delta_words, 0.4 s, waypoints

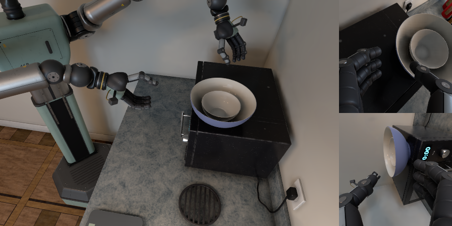R -57 519 585, 94 33 3, -32 94 -10, 64, tips 0 -42 145, 23 39 146, 0 40 147, -23 40 146. L 268 498 776, 33 75 -58, -78 -13 -61, 50, tips 0 35 145, 23 -33 146, 0 -33 147, -23 -33 146. Camera 964, 2 73 69, 100 -2 0

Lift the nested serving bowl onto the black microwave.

R left 2 tipaway 0 open 1t500500500i500500500m500500500r500500500 L away 2 tipaway 0 open 1t500500500i500500500m500501500r500500500
